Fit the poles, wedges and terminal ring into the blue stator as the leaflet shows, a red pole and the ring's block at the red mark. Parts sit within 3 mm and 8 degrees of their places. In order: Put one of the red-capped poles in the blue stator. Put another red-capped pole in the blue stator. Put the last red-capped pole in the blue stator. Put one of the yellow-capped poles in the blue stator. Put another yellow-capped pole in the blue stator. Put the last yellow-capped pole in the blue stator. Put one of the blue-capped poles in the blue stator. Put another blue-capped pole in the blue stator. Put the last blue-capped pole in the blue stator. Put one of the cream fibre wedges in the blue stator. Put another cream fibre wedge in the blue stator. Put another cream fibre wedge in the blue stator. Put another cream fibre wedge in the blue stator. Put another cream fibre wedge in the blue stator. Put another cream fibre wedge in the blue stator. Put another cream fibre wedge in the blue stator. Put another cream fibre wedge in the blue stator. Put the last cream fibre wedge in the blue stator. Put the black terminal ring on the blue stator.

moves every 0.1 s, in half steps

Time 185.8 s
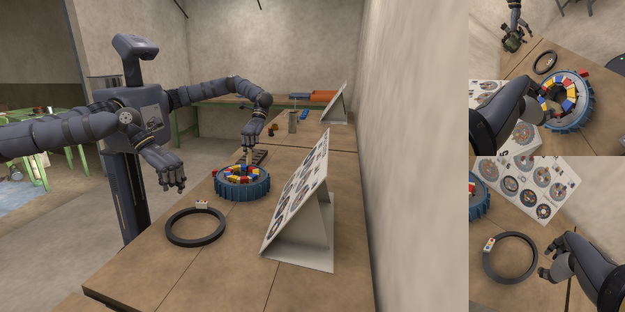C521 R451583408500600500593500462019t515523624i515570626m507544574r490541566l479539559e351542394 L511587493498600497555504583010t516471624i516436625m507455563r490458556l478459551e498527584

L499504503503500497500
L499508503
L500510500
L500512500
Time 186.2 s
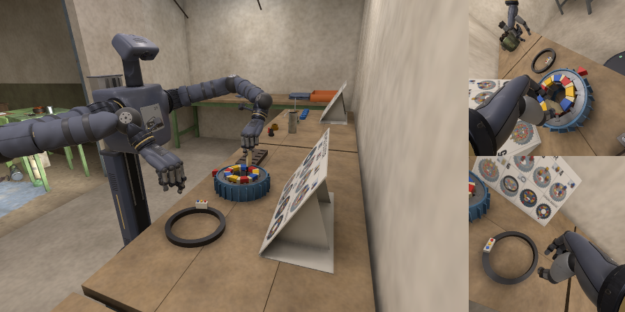C521 R451583408500600500593500462019t515523624i515570626m507544574r490541566l479539559e351542394 L511588493499600498555502583010t516470624i516436625m507455563r490458556l478459551e498527584

L500512500
L500512500
L500510500
L500510500
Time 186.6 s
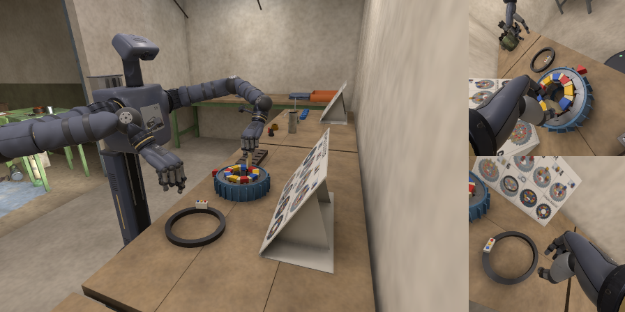C521 R451583408500600500593500462019t515523624i515570626m507544574r490541566l479539559e351542394 L511591493499600498555502583010t516470624i516437625m507455563r490458556l478459551e499529584

L500512500
L500512500
L500510500
L500510500
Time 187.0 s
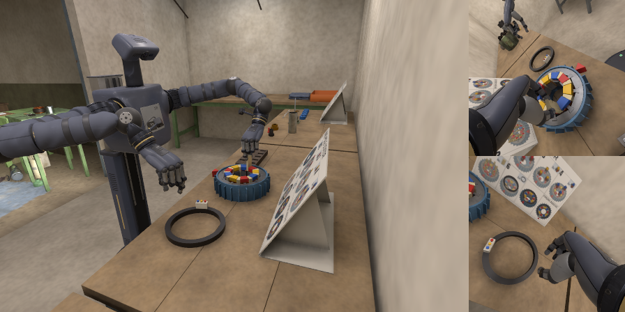C521 R452583408500600500593500462019t515523624i515570626m507544574r490541566l479539559e351542394 L511593493499600498555502583010t516470624i516437625m507455563r490458556l478459551e499530584

L500510500
hold
L500502500
hold
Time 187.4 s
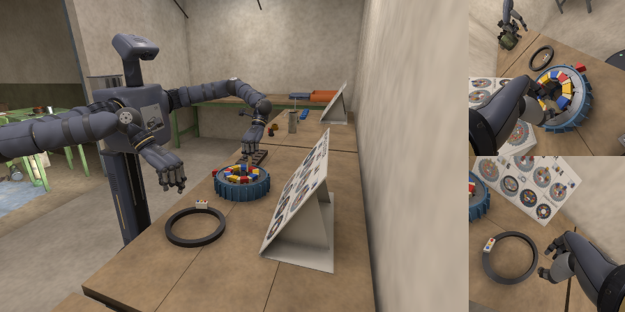C521 R452583408500600500593500462019t515523624i515570626m507544574r490541566l479539559e351542394 L511595493499600498555502583009t516470624i516437625m507455563r490458556l478459551e499531583

hold
L500516500
L501532502501500497500e501508497
L501540502e501510497
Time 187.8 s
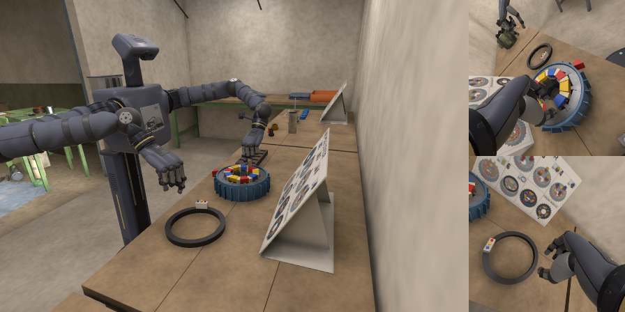C521 R452583408500600500593500462019t515523624i515570626m507544574r490541566l479539559e351542394 L511599493500600499555501583009t516470624i516437625m507455563r490458556l478459551e499532583

L500536500e502514495
L500532500
L499524503t500490498i501510497
Lt500497499i500503499
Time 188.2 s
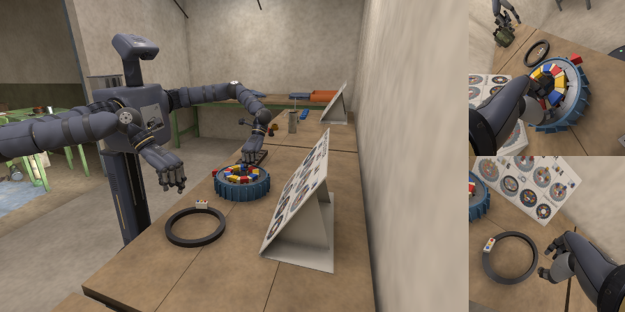C521 R452583408500600500593500462019t515523624i515570626m507544574r490541566l479539559e351541394 L511605493500600499555501583009t516470624i515437625m507455563r490458556l478459551e500535582

L500502500t500501500i500499500
Lt500502500i500498500
Lt500503500i500497500
Lt500504500i500496500
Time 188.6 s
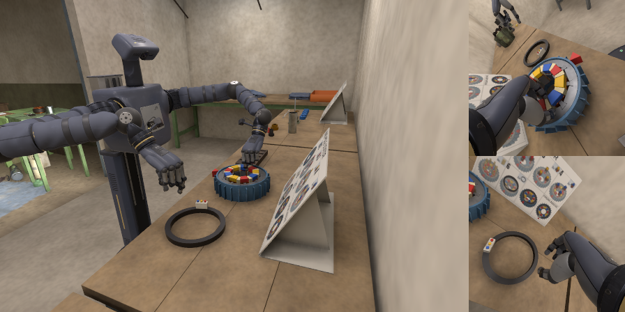C521 R452583408500600500593500462019t515523624i515570626m507544574r490541566l479539559e351541394 L512605493500600499555501583013t516473624i515434625m507455563r490458556l478459551e500535582

Lt500505500i500493500m500501505r500501502l500501502
Li500493500m500501506r500502506l501502505
Li500495500m500500506r500500505l500501504
Li500499500m499500506r500500503
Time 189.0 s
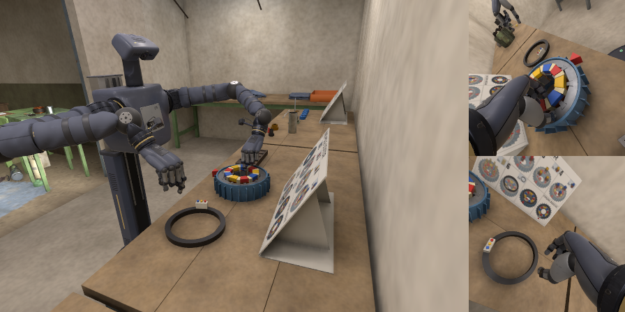C521 R451583408500600500593500462019t515523624i515570626m507544574r490541566l479539559e351541394 L511605493500600499555501583021t515477624i515427625m507456569r490459561l478460556e500535582

Li500501500m499500505r500500502l500500502
L500498500m500500504r500500502
L500494500m500500502r500500502
L500480500i500501500r500500502l501500502
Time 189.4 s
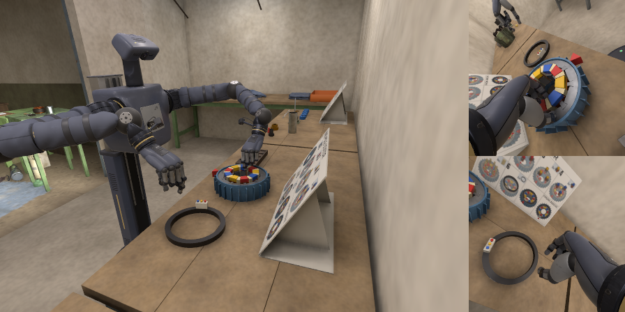C521 R452583408500600500593500462019t515523624i515570626m507544574r490541566l479539559e351541394 L511604493500600499555501583020t515477624i515428625m506456574r490459564l478460558e500535582

L500464500r500500502
L500458500
L500464500r500501501l500501501e496476501
L500480500
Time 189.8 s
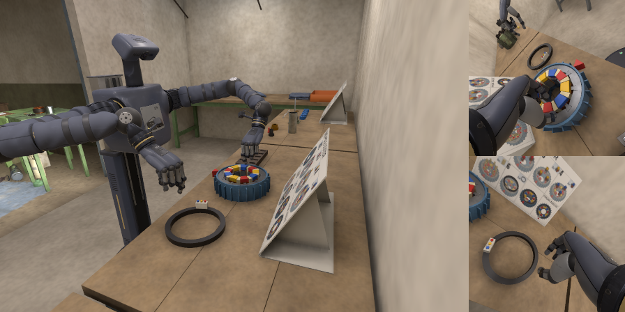C521 R451583408500600500593500462019t515523624i515570626m507544574r490541566l479539559e351542394 L512596493500600498555501583020t515477624i515428625m506456574r490459565l478461559e499531583

L500492500r500501501
hold
hold
R487482492 L492482490500498500500t500497500i500503500
R471462482 L481466475500496500500t500496500i500504500
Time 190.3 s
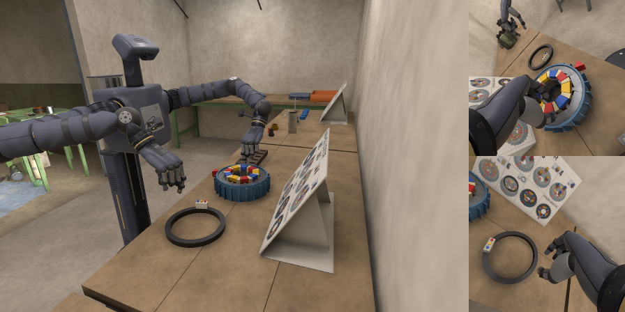C521 R451582408500600500593500463019t515523624i515570626m507544574r490541566l479539559e350542394 L511596493500600499555501584020t515477624i515428625m506456574r490460566l478461560e499530583

R452444470 L457470447500490500500i500504500
R436438461 L438484424500486500500t500497500i500504500e496472451
R420446451 L429490410498484501500e493468435
R409462444 L425492405498484501500t500493499i501507499m500500498r500499498l501499498e487466426
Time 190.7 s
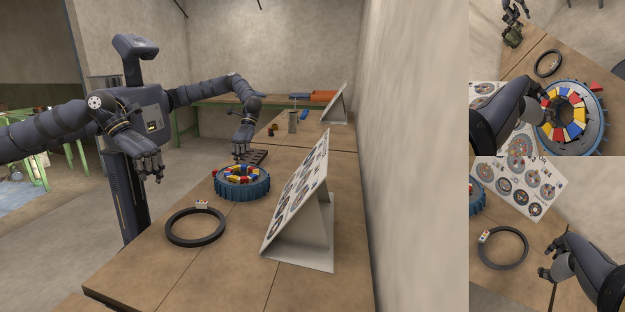C521 R440570401501600499593499462019t515523624i515570626m507544574r490541566l479539559e339549399 L501590480500600499548501588013t516473624i515433625m506456574r490460566l478461560e498523573

R404484442 L423496406498484501500t499500500i500501500m500500501r500499500l501500500e484472421
R403506440 L426500407498484501500t500495499i500506499m500500499r500500499l501500499e482484422
R406530441 L426504407498482501500t500503501i499498501m500500501r500500501l500500501
R412546446e451554555 L428506406496482501500t500498500i500503500r500501500l500499500
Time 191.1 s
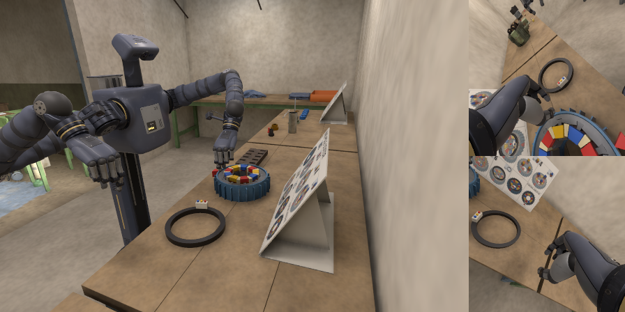C521 R419569388501600500593499463019t515523624i515570626m507544574r490541566l479539559e326561409 L485590460499600498537502593007t515469623i516438625m506457573r490460565l479461559e493519555

R417554450e457550555 L432516411496484501500t499503501i499497501m500500501r500500501l500500501
R426554456e464540550 L437530420498486501500e466504419
R444544466e473526539 L456552445498490501500t500502500e484534442
R463530477e485516524 L478568472e501554466
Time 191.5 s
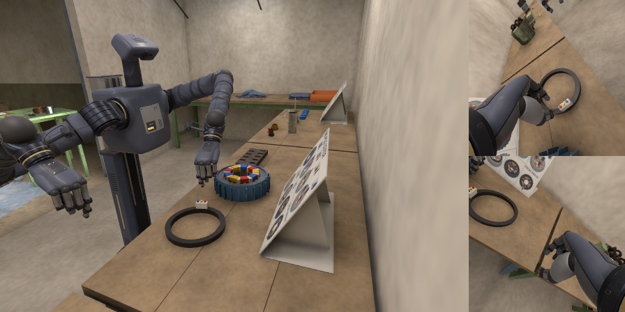C521 R400581377501600500593500463019t515523624i515570626m507544574r490541566l479539559e318571420 L469597440499600497526503597011t515472624i515435626m506457574r490460566l479461560e487520538

R483514489 L494566489e507556485
L501552497e508548493
L500528500e506528500
L500510500499498498500e503510501
